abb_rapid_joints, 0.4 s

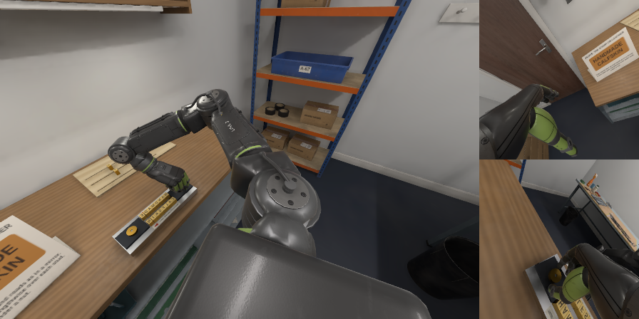R joints 97 51 -115 89 105 -105 -164, 399 -356 47, 1 0 -100, -94 -35 -1, 22, tips 15 21 124, 16 72 125, 6 43 74, -10 40 66, -21 39 60. L joints 96 81 -45 121 93 -104 39, 350 352 344, 0 0 -100, -100 0 0, 96, tips 15 12 123, 21 -106 124, 4 -106 125, -13 -107 122, -28 -104 102. Torso joints 363. Base. Head -70 42. Camera 50 -78 538, 25 -70 -67, -94 -34 0
T_ROB_R: MoveAbsJ [97.5,51.0,-115.4,89.3,104.7,-105.5,-164.2], vmax, fine, tool0;
T_ROB_R: g_MoveTo 21.8;
T_ROB_R: Set_thumb [14.9,21.0,124.2];
T_ROB_R: Set_index [15.6,72.4,125.1];
T_ROB_R: Set_middle [5.8,43.3,73.6];
T_ROB_R: Set_ring [-9.9,39.9,65.7];
T_ROB_R: Set_little [-21.4,38.8,59.7];
T_ROB_L: MoveAbsJ [95.9,80.8,-45.4,121.4,93.2,-104.3,39.2], vmax, fine, tool0;
T_ROB_L: g_MoveTo 96.0;
T_ROB_L: Set_thumb [15.1,12.0,123.1];
T_ROB_L: Set_index [21.1,-105.7,124.2];
T_ROB_L: Set_middle [4.0,-106.2,125.3];
T_ROB_L: Set_ring [-12.5,-106.9,121.5];
T_ROB_L: Set_little [-28.1,-104.4,102.2];
Set_torso [362.7];
Set_base [0.0,0.0,0.0];
Set_head [-70.0,42.3];

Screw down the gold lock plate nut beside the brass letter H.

T_ROB_R: MoveAbsJ [97.1,51.0,-115.0,88.0,106.2,-105.5,-162.2], vmax, fine, tool0;
T_ROB_R: g_MoveTo 12.5;
T_ROB_R: Set_thumb [15.0,28.5,124.2];
T_ROB_R: Set_index [14.9,66.1,125.2];
T_ROB_R: Set_middle [5.8,44.2,73.1];
T_ROB_R: Set_ring [-9.9,39.9,65.8];
T_ROB_R: Set_little [-21.2,38.8,59.8];
Set_base [-0.1,0.0,0.0];
